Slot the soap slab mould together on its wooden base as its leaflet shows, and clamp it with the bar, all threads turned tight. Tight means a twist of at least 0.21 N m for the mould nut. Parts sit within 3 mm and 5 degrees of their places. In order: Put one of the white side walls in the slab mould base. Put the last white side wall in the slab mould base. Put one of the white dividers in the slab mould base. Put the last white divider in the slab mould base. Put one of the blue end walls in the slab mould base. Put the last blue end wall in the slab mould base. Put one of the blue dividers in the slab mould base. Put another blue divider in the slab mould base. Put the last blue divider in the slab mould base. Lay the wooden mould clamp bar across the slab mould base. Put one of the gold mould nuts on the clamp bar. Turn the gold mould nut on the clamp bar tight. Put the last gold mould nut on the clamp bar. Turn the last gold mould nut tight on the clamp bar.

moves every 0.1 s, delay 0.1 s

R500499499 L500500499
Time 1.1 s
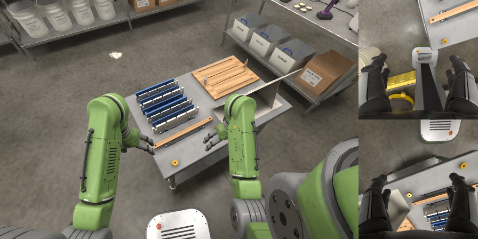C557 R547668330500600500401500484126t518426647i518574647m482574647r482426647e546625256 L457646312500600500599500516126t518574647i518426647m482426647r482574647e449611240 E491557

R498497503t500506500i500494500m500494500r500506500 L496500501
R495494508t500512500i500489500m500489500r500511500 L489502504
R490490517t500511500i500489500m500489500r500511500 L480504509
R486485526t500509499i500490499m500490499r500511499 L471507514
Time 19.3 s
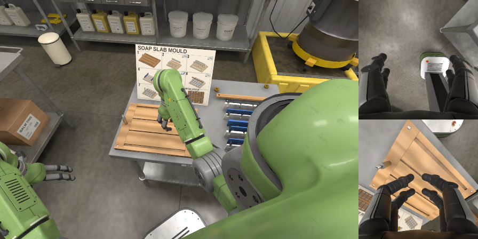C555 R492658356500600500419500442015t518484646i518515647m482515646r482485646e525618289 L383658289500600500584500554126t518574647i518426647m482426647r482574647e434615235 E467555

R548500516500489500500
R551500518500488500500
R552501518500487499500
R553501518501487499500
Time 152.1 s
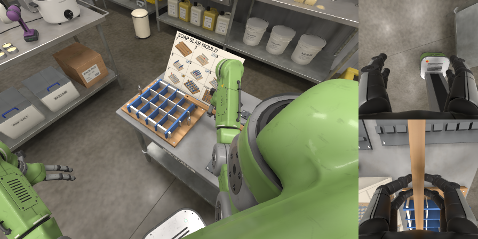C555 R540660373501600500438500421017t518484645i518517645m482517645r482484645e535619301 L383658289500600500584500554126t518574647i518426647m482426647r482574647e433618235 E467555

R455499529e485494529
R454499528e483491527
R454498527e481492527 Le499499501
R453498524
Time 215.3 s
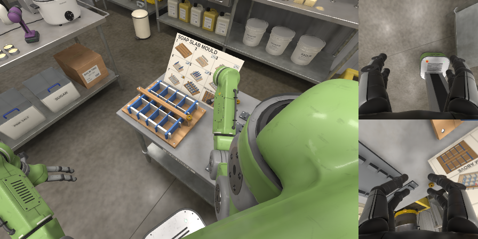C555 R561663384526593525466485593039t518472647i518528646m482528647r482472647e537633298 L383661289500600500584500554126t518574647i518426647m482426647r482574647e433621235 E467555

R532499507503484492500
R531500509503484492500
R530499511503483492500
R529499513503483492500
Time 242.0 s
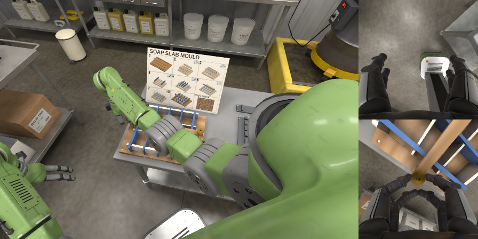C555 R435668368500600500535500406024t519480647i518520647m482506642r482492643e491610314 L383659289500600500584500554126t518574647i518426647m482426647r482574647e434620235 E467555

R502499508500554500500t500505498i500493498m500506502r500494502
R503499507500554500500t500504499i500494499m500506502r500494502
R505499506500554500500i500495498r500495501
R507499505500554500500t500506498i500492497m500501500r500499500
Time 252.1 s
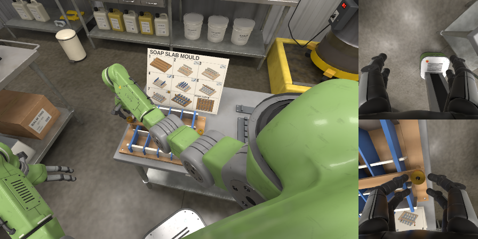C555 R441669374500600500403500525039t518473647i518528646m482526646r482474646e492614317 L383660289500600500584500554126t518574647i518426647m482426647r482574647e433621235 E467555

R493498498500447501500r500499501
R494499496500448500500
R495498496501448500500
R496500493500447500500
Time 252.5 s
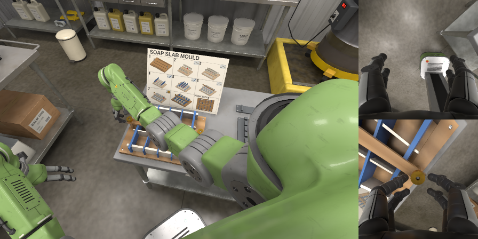C555 R437669374500600500414500448039t518473647i518528646m482527647r482472647e490611317 L383660289500600500584500554126t518574647i518426647m482426647r482574647e433621235 E467555

R496499492500447500500
R498499492500448500500
R500499492500447500500
R502500491500447500500
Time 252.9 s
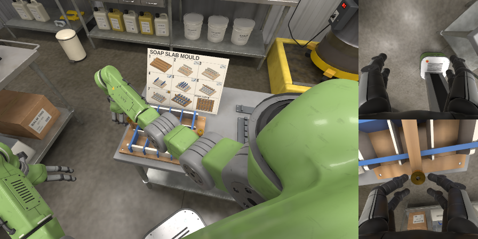C555 R435669371500600500477500403039t518473647i518528646m482527647r482472647e490611316 L383660289500600500584500554126t518574647i518426647m482426647r482574647e433621235 E467555

R503500491500447500500
R504499492500447500500
R506499493500447500500
R507499494500447500500
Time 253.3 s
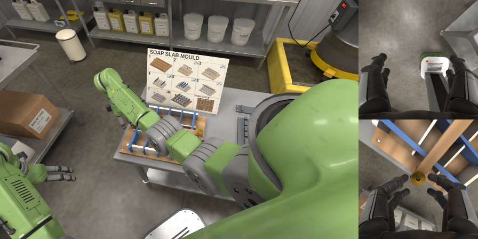C555 R436669367500600500562500422039t518473647i518528646m482527647r482472647e491612312 L383660289500600500584500554126t518574647i518426647m482426647r482574647e433621235 E467555

R508499495500447500500
R509499496500447500500
R509500498500447500500
R509500500500448500500
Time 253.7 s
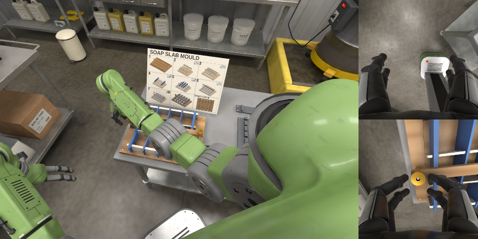C555 R439669366500600500598500481039t518473647i518528646m482527647r482472647e494612311 L383660289500600500584500554126t518574647i518426647m482426647r482574647e433621235 E467555

R509499501500447500500
R508499503500447500500
R507499504500449500500
R506500504500456500500
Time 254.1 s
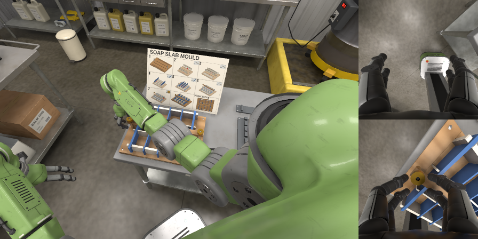C555 R442669367500600500576500565039t518473647i518528646m482527647r482472647e496610310 L383660289500600500584500554126t518574647i518426647m482426647r482574647e433621236 E467555

R504499504500465500500
R503499502500480500500
hold
hold
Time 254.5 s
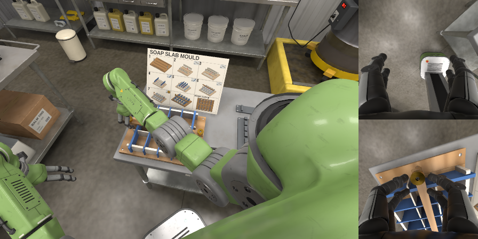C555 R444669368500600500543500590039t518473647i518528646m482527647r482472647e496608311 L383660289500600500584500554126t518574647i518426647m482426647r482574647e433621235 E467555

hold
Rt500505500i500495501m500495500r500506500
R501499499500501500500i500490501
R500499499500504500500t500505500i500495500m500494500r500506500
R500499498500509500500t500505500i500494500m500494500r500506500
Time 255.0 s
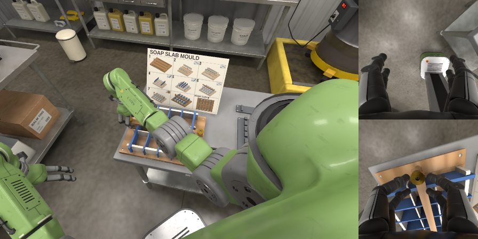C555 R444669368500600500543500590032t518476647i518524647m482524647r482476647e496608311 L383660289500600500584500554126t518574647i518426647m482426647r482574647e433621235 E467555

R499499496500521500500t500506498i500491497m500492497r500509497
R498499495500534500500t500517494i500475490m500478491r500523490
R496499495500543500500t501525488i500463480m500467482r500533482
R494499495500548500500t501524489i500466482m500475487r500525487
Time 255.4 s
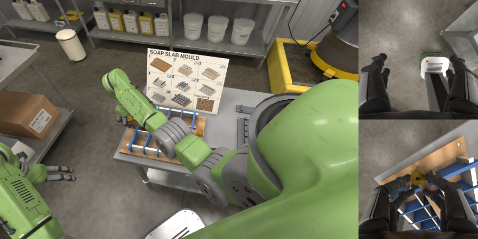C555 R443669367500600500569500573024t518479646i518520647m482513644r482487644e496610310 L383660289500600500584500554126t518574647i518426647m482426647r482574647e433621235 E467555

R493499496500549500500t501523490i500469485m500485493r500514493
R493499498501550500500t500519493i500472488m500489496r500510496
R493498500501550500500t500517494i500474489m500491497r500508497
R493499501500550501500t500516495i500476491m500493498r500507498
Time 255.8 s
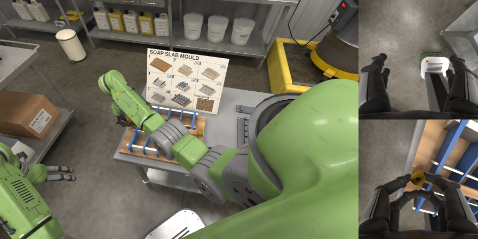C555 R440669365500600500600500507023t519480646i518519646m482506641r482495641e494612310 L383660289500600500584500554126t518574647i518426647m482426647r482574647e433621236 E467555

R494499503500550501500t500514495i500479492m500496498r500505499
R495499504500550500500t500511497i500482494m500499500r500502500
R495499505500550500500t500508497i500486495m500502501r500498501
R496499506501550500500t500506498i500489496m500504501r500495501
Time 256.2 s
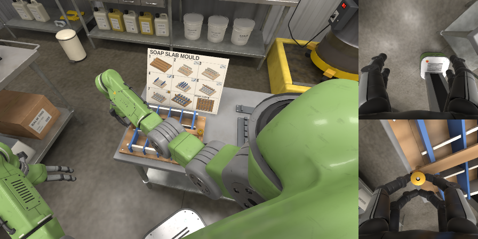C555 R437669367500600500577500437023t518480647i518520647m482507642r482494642e492612312 L383660289500600500584500554126t518574647i518426647m482426647r482574647e433621236 E467555

R498499507501550500500t500505499i500490497m500506502r500494502
R499499507500548500500t500504499i500492498m500506502r500494502
R500499506500542501500t500503499m500505502r500495502
R501499505500534501500i500494499m500502501r500498501
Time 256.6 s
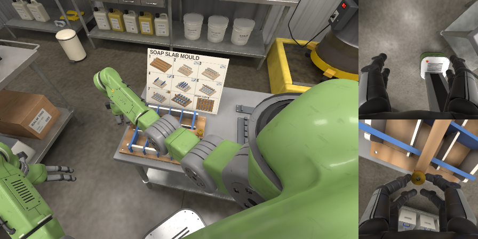C555 R435669370500600500506500400025t518480647i518521647m482513645r482488645e490611315 L383660289500600500584500554126t518574647i518426647m482426647r482574647e433621236 E467555

R502500503500520500500t500501500i500498500m500499500r500501500
Rt500499500i500501500m500498499r500502499
Rm500499499r500501499
Rt500498500i500501499m500501499r500499499
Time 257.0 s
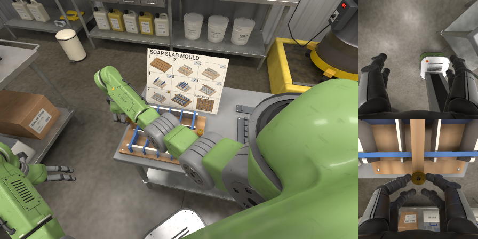C555 R435669371500600500481500402027t518479647i518522648m482513645r482487645e489611316 L383660289500600500584500554126t518574647i518426647m482426647r482574647e433621236 E467555

Rt500497500i500502500m500503500r500497500
R501499499t500495500i500505500m500508501r500492501
Rt500497500i500504500m500509502r500490502
Ri500501499m500509502r500491502
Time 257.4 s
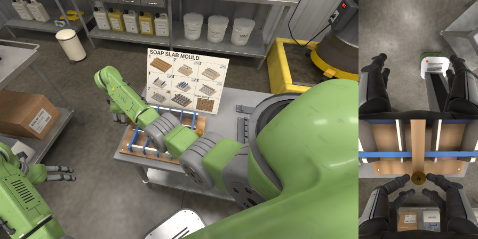C555 R435669371500600500481500402034t518475647i518526648m482517645r482483645e489611316 L383660289500600500584500554126t518574647i518426647m482426647r482574647e433621235 E467555

Rr500494501
Rr500496501
Rm500502500
hold
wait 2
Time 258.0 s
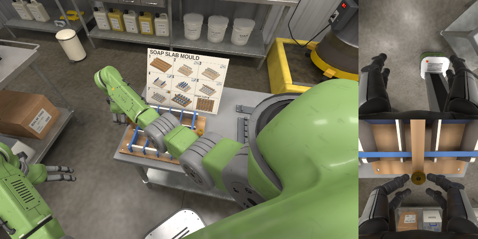C555 R435669371500600500481500402035t518474647i518526647m482525646r482475647e489611316 L383660289500600500584500554126t518574647i518426647m482426647r482574647e433621235 E467555

R501499498t500504499i500497500m500498500r500503500
Rt500510499i500492500m500492500r500508500
Rt500504499i500496499m500497499r500504499
Rt500511496i500484494m500484494r500516494
Rt500521491i500470486m500472487r500528486
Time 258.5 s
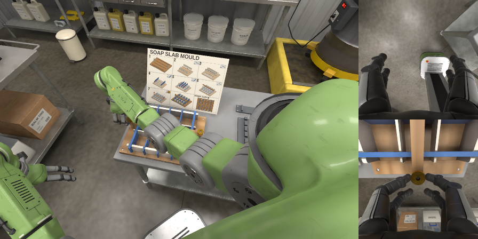C555 R435669370500600500481500402025t518479646i518521646m482518645r482482645e489611315 L383660289500600500584500554126t518574647i518426647m482426647r482574647e433621235 E467555

Rt500528486i500462479m500465481r500535480
Rm500476486r500524486
Rt501529486i500461479m500478488r500522488
R501498500500503500500
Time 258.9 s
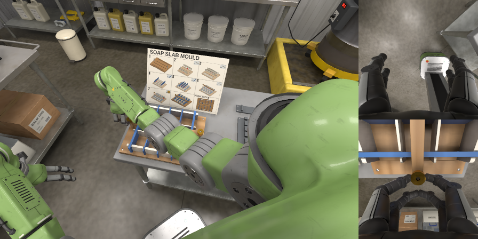C555 R435670370500600500481500402022t518481646i518519645m482505640r482495640e490611315 L383660289500600500584500554126t518574647i518426647m482426647r482574647e433621235 E467555

R502498501500517500500
R503498503500531500500
R504498504500537500500
R505498503500537500500m500477486r500522486
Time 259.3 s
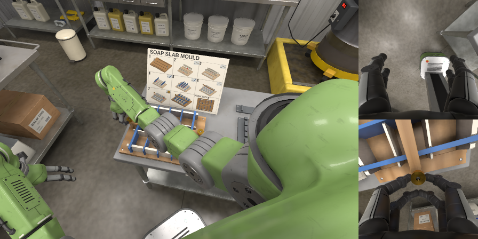C555 R436670372500600500446500416022t519481646i518519646m482505641r482495641e490611316 L383660289500600500584500554126t518574647i518426647m482426647r482574647e434621235 E467555

R504498502500528500500 L501499499
R503498501500518500500
R503498500501514500500
R503498500501513500500
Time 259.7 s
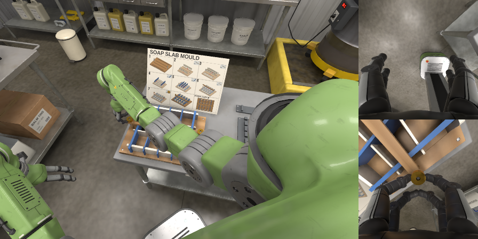C555 R437670373500600500423500436022t519481646i518520646m482505641r482495641e490611317 L383660289500600500584500554126t518574647i518426647m482426647r482574647e433621235 E467555

R503498500500512500500
R503498500500513500500
R503498500500513500500
R503498499500513500500
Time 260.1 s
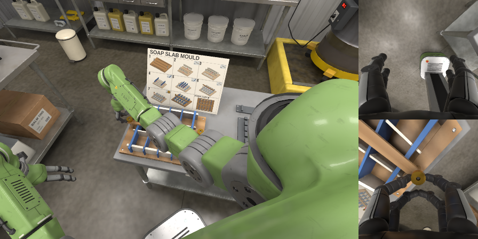C555 R438670374500600501412500452022t518481646i518520646m482505641r482495641e491612317 L383660289500600500584500554126t518574647i518426647m482426647r482574647e434621235 E467555

R503498499500513500500
R503498499499513500500
R503498499499513500500
R503498499500515500500
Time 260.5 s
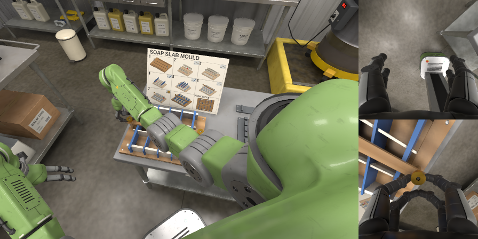C555 R438670374500600500405500469022t518481646i518520646m482505641r482495641e491612317 L383660289500600500584500554126t518574647i518426647m482426647r482574647e433621235 E467555

R505498499500525500500
R506498499500534500500
R507498499500538500500
R507498500501536500500
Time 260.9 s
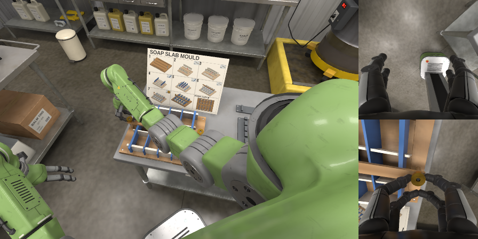C555 R440670373500600500400500509021t518482646i518519646m482505641r482495641e492614317 L383660289500600500584500554126t518574647i518426647m482426647r482574647e433621235 E467555

R505499502501523500500
R502499502500509500500
hold
hold
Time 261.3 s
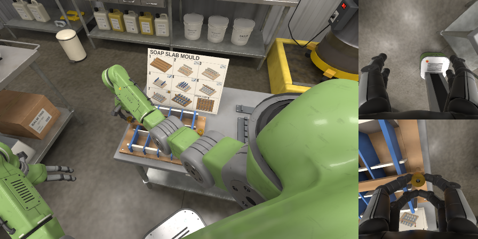C555 R441670374500600500407500536020t519482646i518518646m482505641r482495641e493615317 L383660289500600500584500554126t518574647i518426647m482426647r482574647e433621236 E467555

R504499502500508500500
R505499502500516500500
R505499503501512500500
Rt499527486i501462478
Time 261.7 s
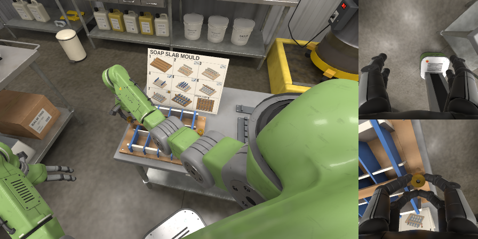C555 R442670373500600500413500550020t519482646i518518646m482505641r482495641e493616316 L383660289500600500584500554126t518574647i518426647m482426647r482574647e434621236 E467555

hold
Ri501462478
R502500501500500500500i501462478
Ri501462478
Ri501462478
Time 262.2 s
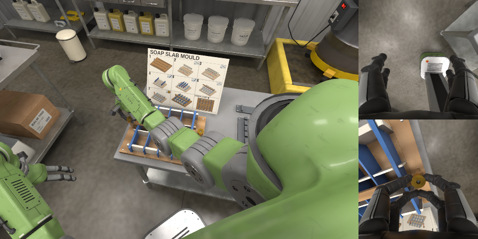C555 R441670373500600499413500550019t518482645i518518646m482505641r482495641e493616316 L383660290500600500584500554126t518574647i518426647m482426647r482574647e434621236 E467555

Ri501462478
R501499500500500500500i501462478
Ri501462478
Rm500478486
R502499500m500479486r500521486
R501499499
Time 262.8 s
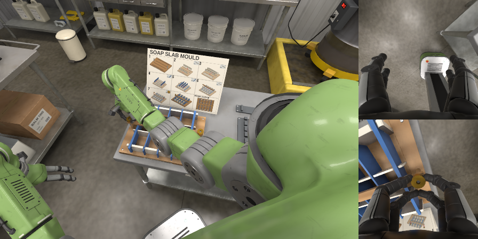C555 R441670372500600499414500550019t518482645i518518646m482505641r482495641e493616316 L383660289500600500584500554126t518574647i518426647m482426647r482574647e433621236 E467555

Rm500480486r500520486
Rr500519486
Rm500481486
Rm500482487r500518487
R502499501t500516494i500477490m500492494r500508494
R504498504501501500500t500501499i500498499m500504500r500496500
